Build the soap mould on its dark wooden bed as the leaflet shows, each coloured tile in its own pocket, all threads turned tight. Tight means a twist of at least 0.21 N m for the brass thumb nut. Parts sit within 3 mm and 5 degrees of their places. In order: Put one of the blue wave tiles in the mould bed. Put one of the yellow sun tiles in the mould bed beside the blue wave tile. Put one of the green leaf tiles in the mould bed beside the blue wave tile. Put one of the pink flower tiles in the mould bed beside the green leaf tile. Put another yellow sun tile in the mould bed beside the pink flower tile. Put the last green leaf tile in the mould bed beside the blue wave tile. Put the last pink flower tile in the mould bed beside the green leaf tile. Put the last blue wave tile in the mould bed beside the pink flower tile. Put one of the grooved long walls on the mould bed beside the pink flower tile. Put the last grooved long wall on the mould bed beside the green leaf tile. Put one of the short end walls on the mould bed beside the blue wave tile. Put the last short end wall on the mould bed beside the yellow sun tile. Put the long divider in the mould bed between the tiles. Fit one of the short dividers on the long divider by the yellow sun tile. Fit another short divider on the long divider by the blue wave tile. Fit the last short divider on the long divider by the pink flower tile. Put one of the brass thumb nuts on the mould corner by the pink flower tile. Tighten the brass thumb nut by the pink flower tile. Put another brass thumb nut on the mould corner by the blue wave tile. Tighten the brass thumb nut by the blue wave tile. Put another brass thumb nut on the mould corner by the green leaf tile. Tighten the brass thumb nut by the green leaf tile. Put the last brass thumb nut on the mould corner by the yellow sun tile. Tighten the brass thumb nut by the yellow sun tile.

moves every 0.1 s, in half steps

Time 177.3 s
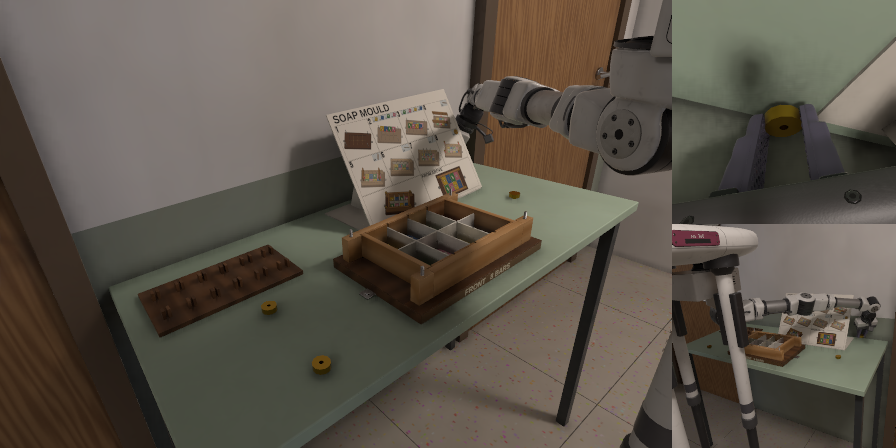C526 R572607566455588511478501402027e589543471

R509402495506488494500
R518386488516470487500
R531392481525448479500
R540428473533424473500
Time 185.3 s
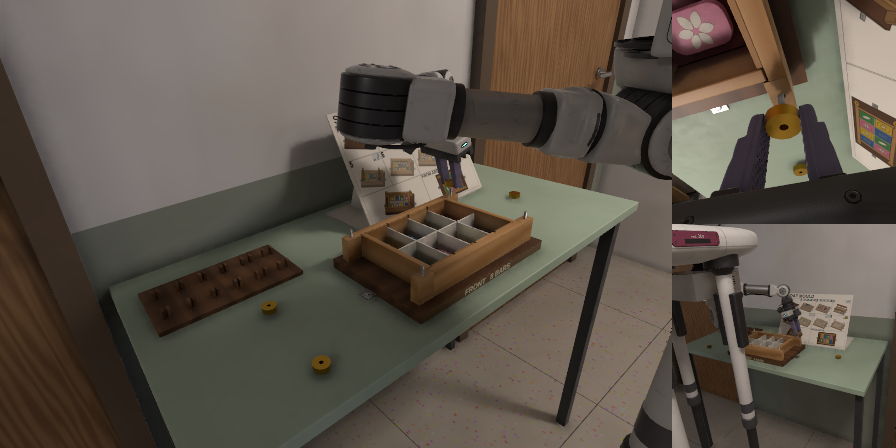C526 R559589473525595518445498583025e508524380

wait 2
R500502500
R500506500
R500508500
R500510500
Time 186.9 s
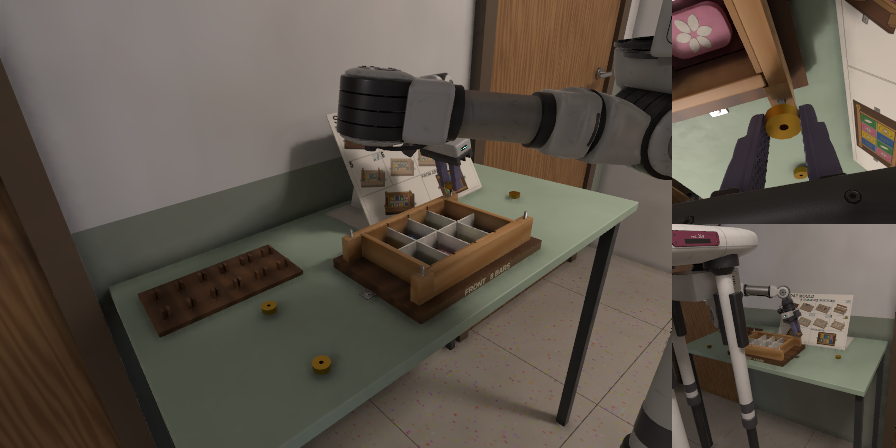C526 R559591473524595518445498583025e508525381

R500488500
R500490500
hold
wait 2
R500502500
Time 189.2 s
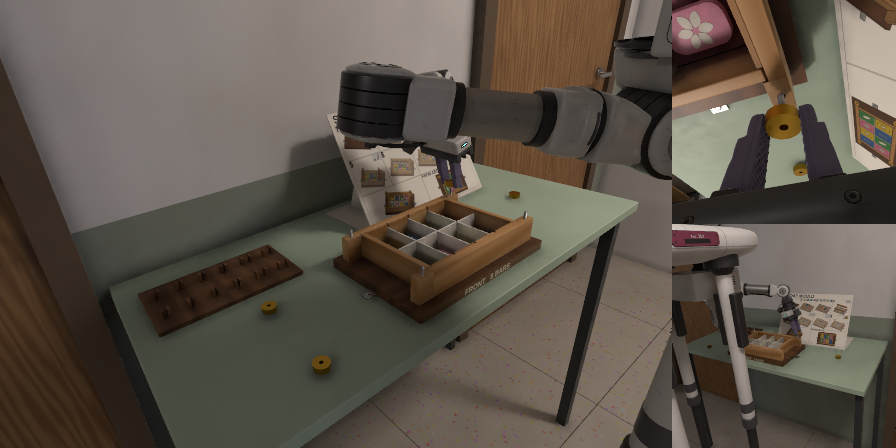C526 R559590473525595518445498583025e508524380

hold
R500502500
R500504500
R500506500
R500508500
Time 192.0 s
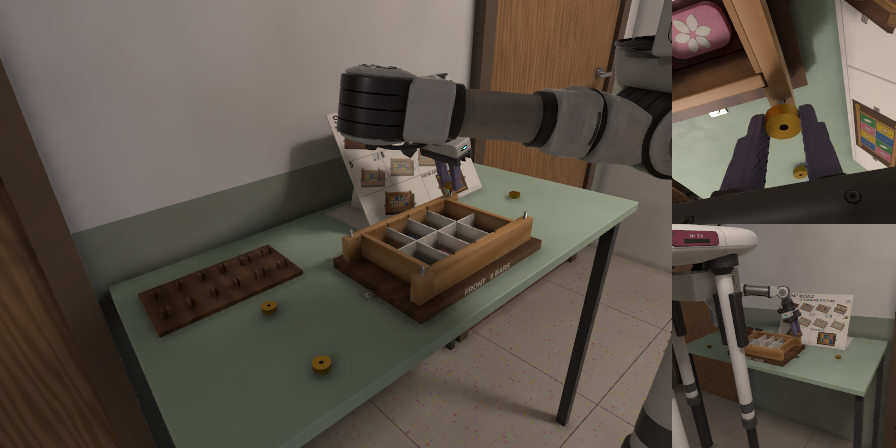C526 R559591473525595519445498583025e508524380

hold
hold
hold
hold
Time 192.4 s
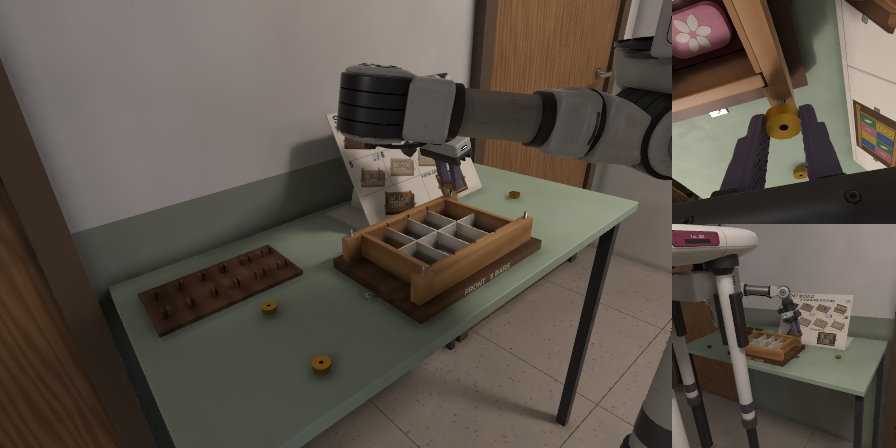C526 R559591473524595518445498583025e508524381

hold
R500496500
R500492500
R500492500
R500492500
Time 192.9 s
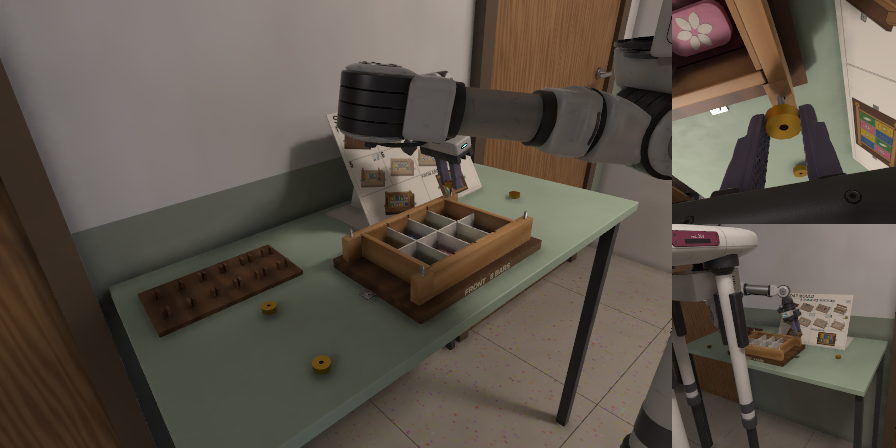C526 R559590473525595518445498583025e509523381

hold
hold
hold
hold
R501504502
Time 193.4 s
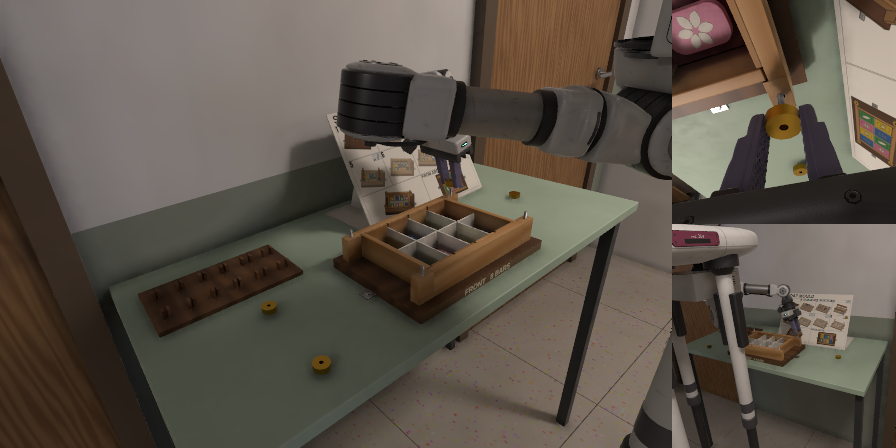C526 R559589473524595518445498583025e509523380

R501508502
R501512502
R500512500
R502512499
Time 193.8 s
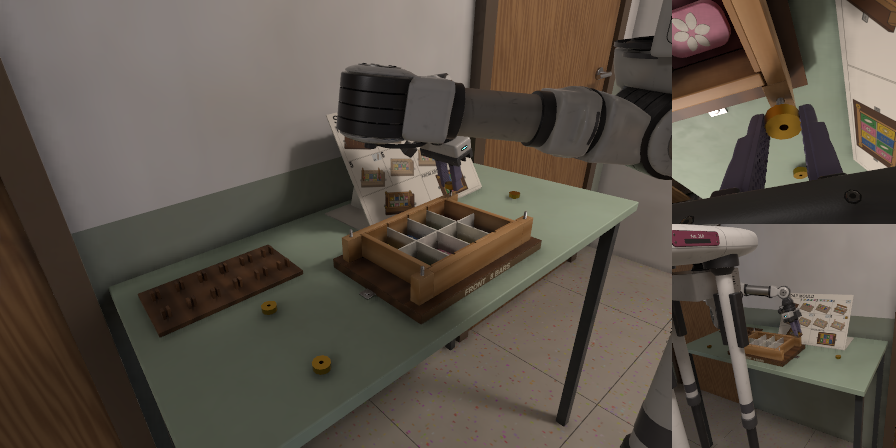C526 R559592474525595518445498583025e508524381

R500514500
R500512500
R500510500
R500512500
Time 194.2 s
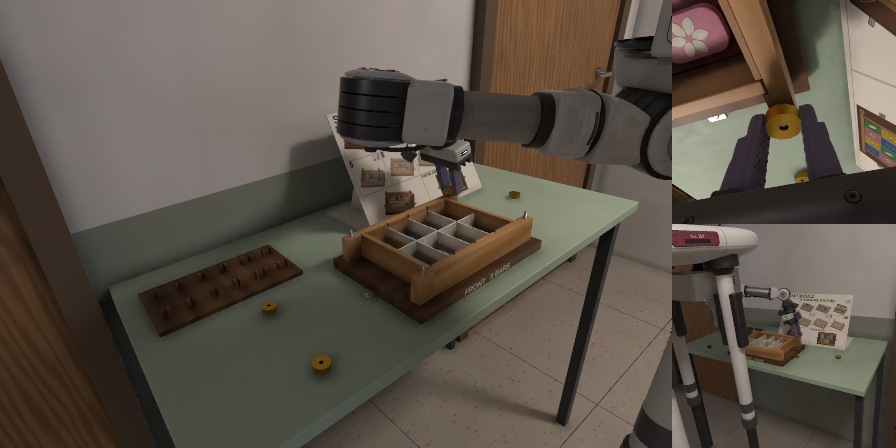C526 R559594473525595518445499583025e508525381

hold
hold
R500500500
hold
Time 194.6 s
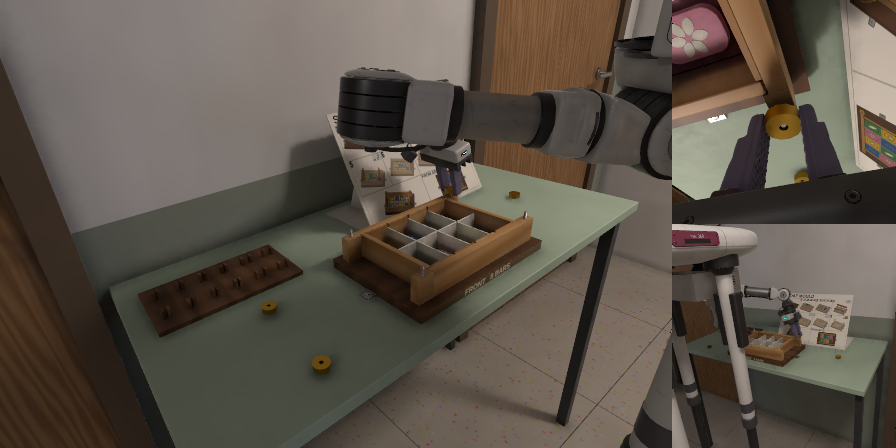C526 R559594473525595518445499583025e508525381

hold
hold
hold
hold
R498500501500500500510
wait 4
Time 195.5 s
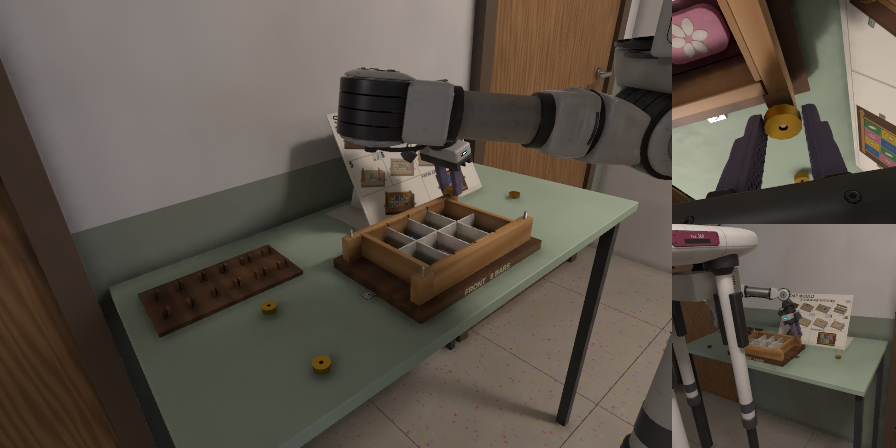C526 R559594474525595518445499583029e508525381

hold
R502500499497500504500
R500502500492500511500
R499502498486500519500
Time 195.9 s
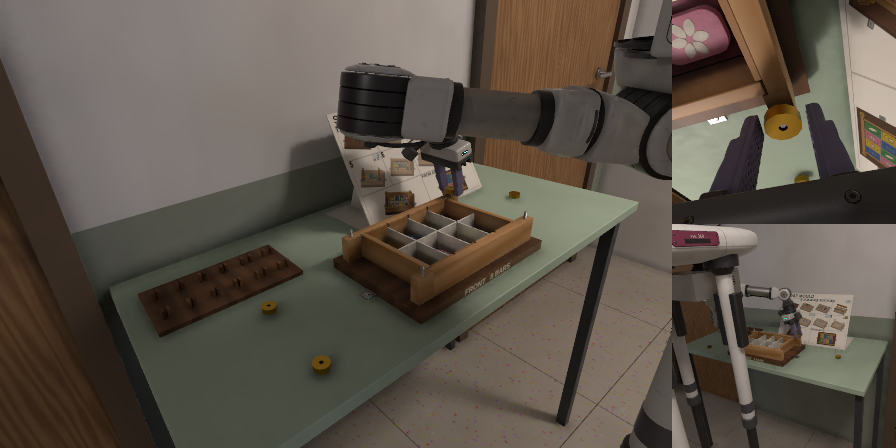C526 R559594474521596516445499583035e509523383

R498500496479500528500
R499498498478500530500
R499498498483500523500
R499500498489500513478
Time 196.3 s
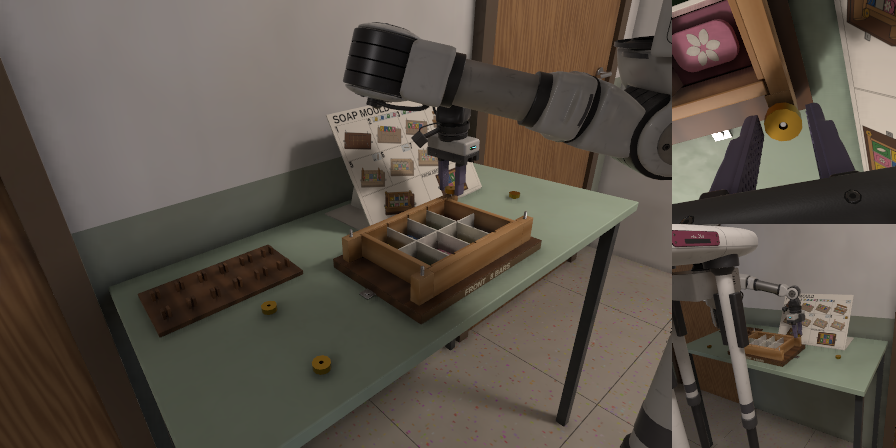C526 R558594473503600502445500583035e512513396

hold
hold
R500500500
hold
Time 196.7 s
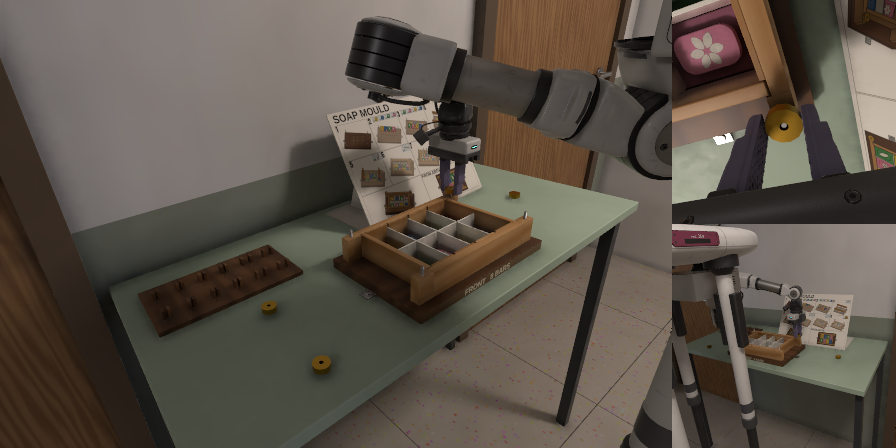C526 R558594473501600500445500583028e513512398

hold
R500500500
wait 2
R500500500500522500500
R500500500501548502500
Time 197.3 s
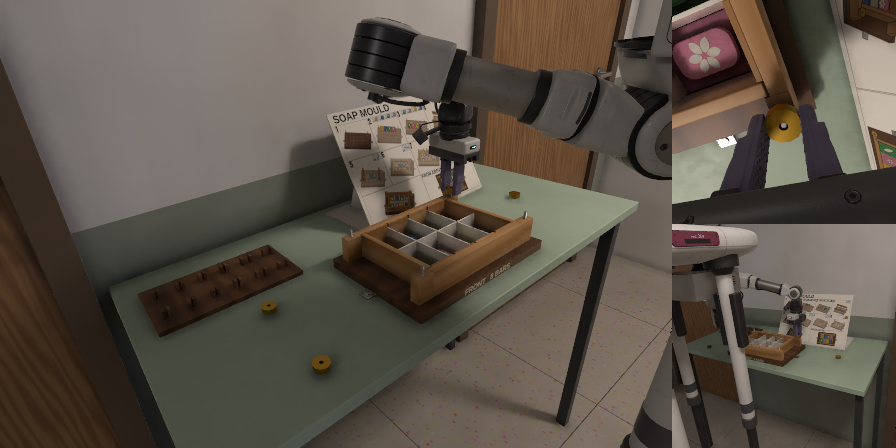C526 R558594473501600500454500589025e513512398

R500500500501580502500
R500500500500606500500
R498500501500620500500
R498500501503624501500
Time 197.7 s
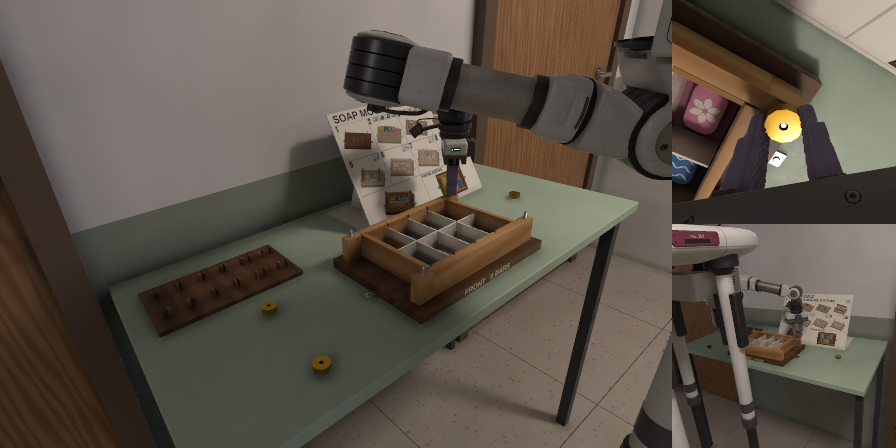C526 R558594473501600500528500596025e512516398

R498500501503624501500
R499500503501622502500
R499500503503622501500e495526498
R499500503502624499500
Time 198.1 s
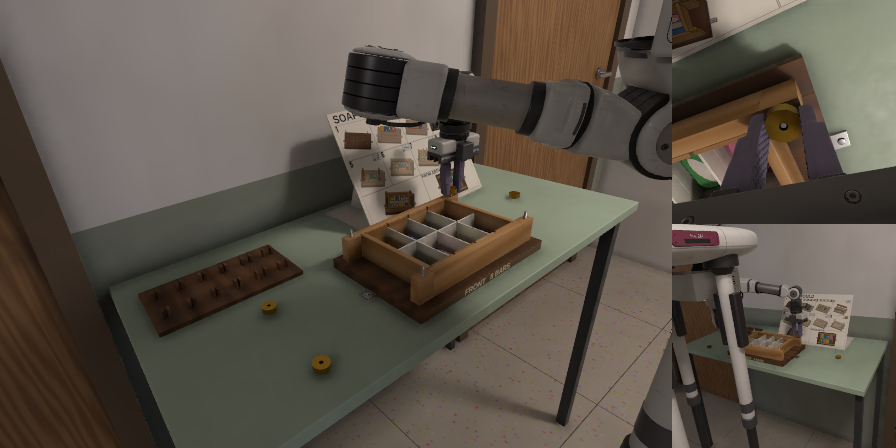C526 R558594473501600500592500538025e511520397

R501500502502624499500
R501500502503624501500
R501500502503624501500
R502500504502624499500
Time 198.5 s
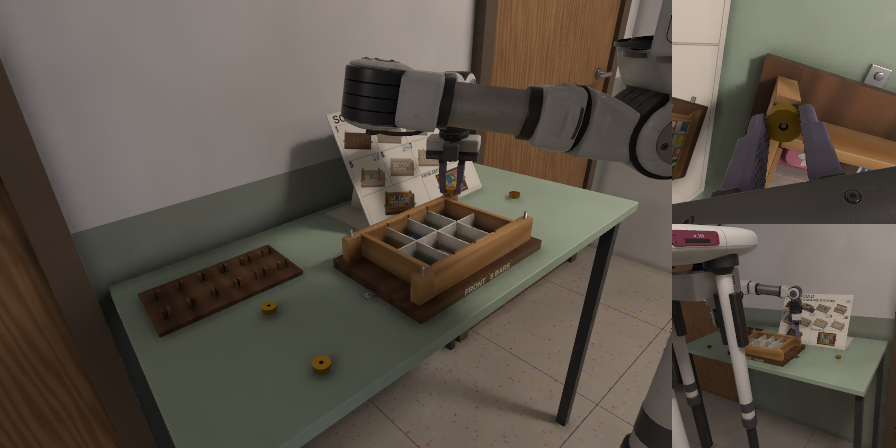C526 R558594473500600500587500451025e510523397

R502500504500624500500
R503500501502624499500
R503500501502624499500
R503500501500624500500
